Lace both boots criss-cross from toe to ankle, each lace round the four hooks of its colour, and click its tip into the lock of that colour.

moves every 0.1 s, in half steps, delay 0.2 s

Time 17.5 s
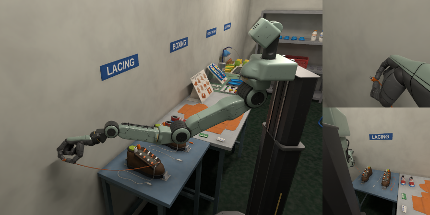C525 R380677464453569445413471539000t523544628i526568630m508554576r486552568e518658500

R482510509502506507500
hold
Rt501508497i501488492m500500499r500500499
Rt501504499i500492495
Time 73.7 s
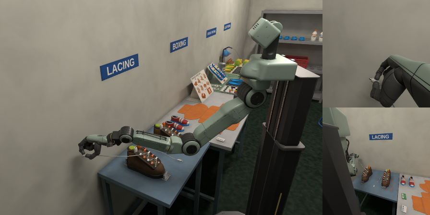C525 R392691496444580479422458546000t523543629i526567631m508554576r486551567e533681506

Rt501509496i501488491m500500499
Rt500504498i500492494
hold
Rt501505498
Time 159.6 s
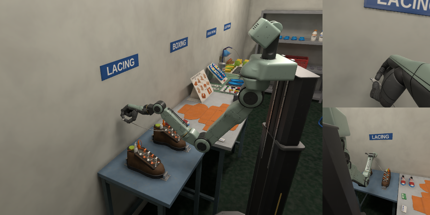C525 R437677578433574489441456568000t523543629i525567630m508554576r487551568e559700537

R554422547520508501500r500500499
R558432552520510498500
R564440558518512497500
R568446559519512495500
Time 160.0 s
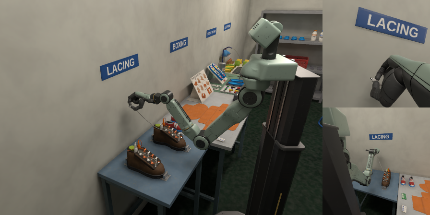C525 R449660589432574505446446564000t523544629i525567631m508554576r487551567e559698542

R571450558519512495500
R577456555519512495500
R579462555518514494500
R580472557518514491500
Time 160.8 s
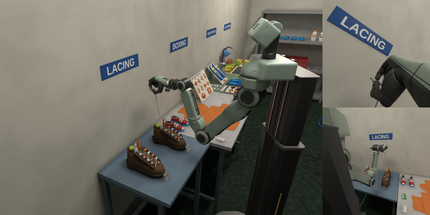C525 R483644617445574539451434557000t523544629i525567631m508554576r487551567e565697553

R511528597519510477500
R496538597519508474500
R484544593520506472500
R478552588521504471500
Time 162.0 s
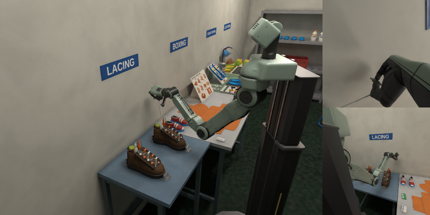C525 R484684661497569573417458536000t523544629i525567631m508554576r487551567e567696558

R506538417525488476500
R511524411526488477500
R514518413528488479500
R520516416528488479500
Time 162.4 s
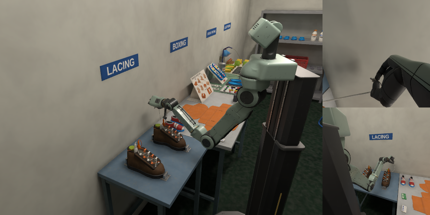C525 R485693645501554584407469521000t523544629i525567631m508554576r487551567e574705544

R526520418528490479500
R531528422528490479500
R532538426528488479500
R529554446526490475500
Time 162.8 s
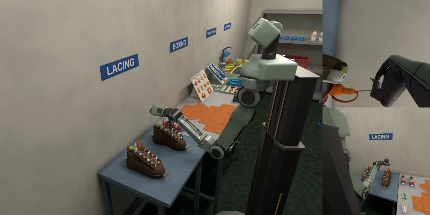C525 R491697627501534594402482507000t523544629i525567631m508554576r487551567e587712529

R524564468522492474500
R513542487513496485500
R504514498
hold
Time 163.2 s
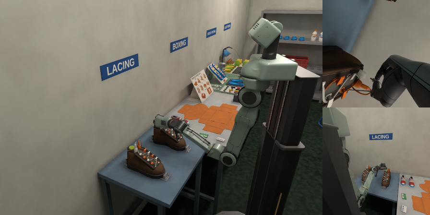C525 R496707619499519598400498499000t523544629i525567631m508554576r487551567e598715521

R500500500498500499500
hold
hold
hold
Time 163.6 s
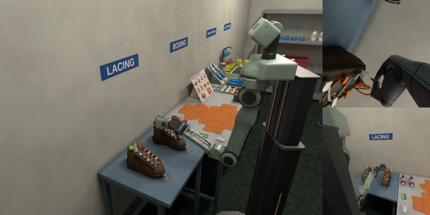C525 R496707619499519598400499499000t523544629i525567631m508554576r487551567e597715521

hold
hold
hold
hold
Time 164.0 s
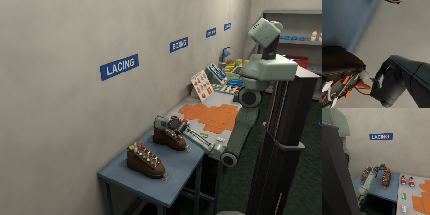C525 R495707619499519598400499499000t523544629i525567631m508554576r487551567e597715521

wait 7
Rt503526485i507472475
R500502500499500502500
R501506498498500506500
R503510497496500507500
R501512498
R500512500
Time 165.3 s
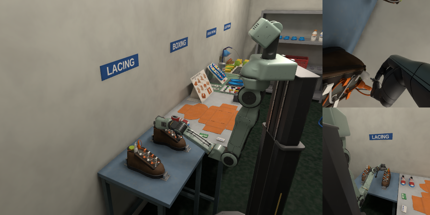C525 R496708619499521598400495500000t523544629i525567631m508554576r487551567e598715521

R500512500
R500512500
R500514500
R500518500500500500500
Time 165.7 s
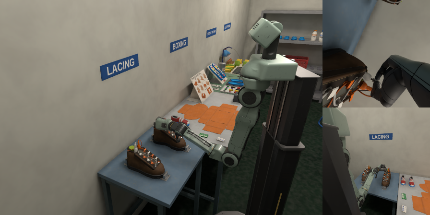C525 R496710619498521598400495499000t522544629i525567631m508554576r487551567e599715521

R500520500499500502500
R502522501499500502500
R502524501500500503500
R502526501497500503500
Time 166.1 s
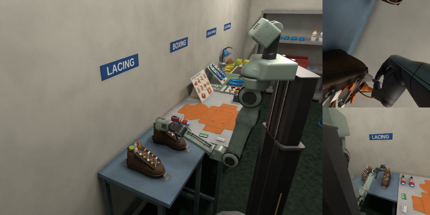C525 R495711618498520598400493499000t520545629i524568631m508554576r487551567e599715520

R502530501497500503500t508527481i507473479
R502530501
hold
hold
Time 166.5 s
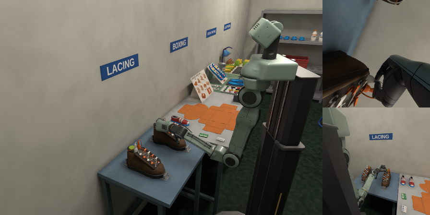C525 R495713619497520598401489499000t518545628i524568632m508554576r487551567e600716520

hold
hold
R502512501499502494500
R499504502499502492500t507521487i505478485
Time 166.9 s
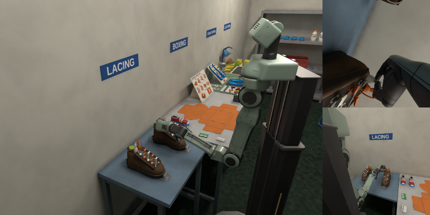C525 R496713619497520598401489499000t518546628i524568632m508554576r487551567e600716520

Rt502507496i502492496
R500504500500500497500t499500500i500501500
Rt500499500
Rt500499500
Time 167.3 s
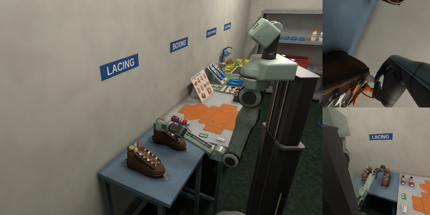C525 R495713618498521598400492500000t518545628i525568632m508554576r487551567e599716520

Rt500499500i499501500
Rt500497500i499503500
Rt502493500i499507499m500499504r500499504
Rt504490501i499509499m500500507r500497507
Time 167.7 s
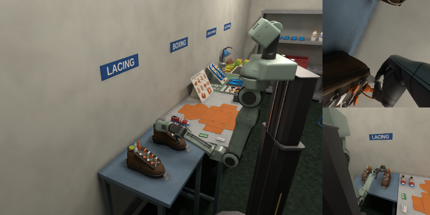C525 R495713618498521598400493500000t518543628i524571632m508554576r487551567e600716520

Rt504494500i500505499m500500507r500497508
Rt502498500i500501499m500500507r500499507
Rt501501500m500499506r500500506
Rm500499505
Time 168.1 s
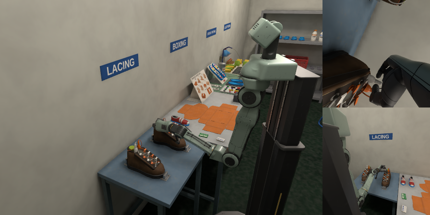C525 R495713619498521598400493500011t522535629i523578631m508554584r487548575e599716520

Ri500499500
Rm500500502
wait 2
R500496490
R501488477
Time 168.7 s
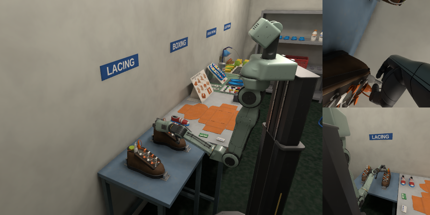C525 R495713619498521598400493500009t522536629i523576630m508552589r487548579e599716520

R502478466
R506466461t500498500i499502500
R518446463497500500500t500494500i499506500
R532428467493500499500t500490502i499509500
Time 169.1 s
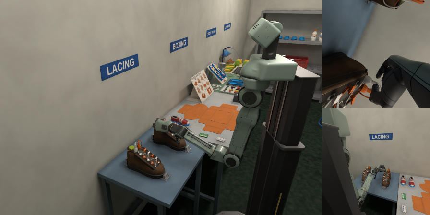C525 R496709613498521598400493500009t522536629i523576630m508552589r487548579e601716518

R545422470483500499500t500489502i499511500
R554426469472500500500t499489504i498511504
R555430467467498499500i498508505
R551436469467498499500t499496503i499504504
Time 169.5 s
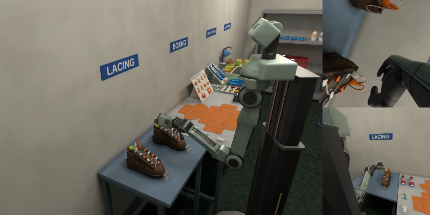C525 R504695605497530595400493500025t522526631i522587631m508553590r487548579e603716518

R532460480480500499500
R511486493t499499501
hold
Rt500500499
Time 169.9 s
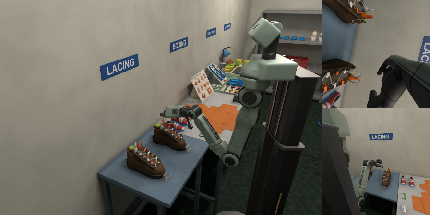C525 R512684599496547588400493499034t521520634i521593635m508553590r487548579e598715520

Rt501500500
hold
hold
hold
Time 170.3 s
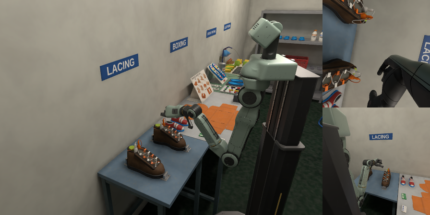C525 R512684599496547588400493500034t521520634i521593635m508553590r487548579e598715520

hold
hold
hold
hold
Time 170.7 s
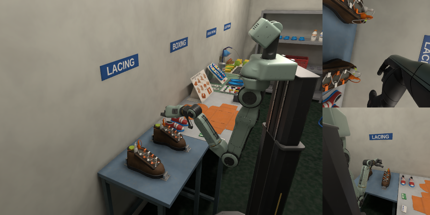C525 R512685599497547588400493500034t521520634i521593635m508553590r487548579e598715520

hold
hold
hold
hold
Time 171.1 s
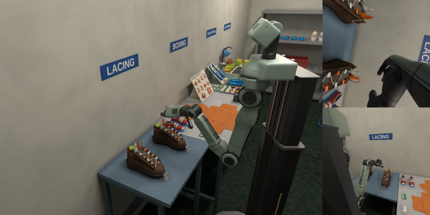C525 R512684599497547588400493500034t521520634i521593635m508553590r487548579e598715520

done
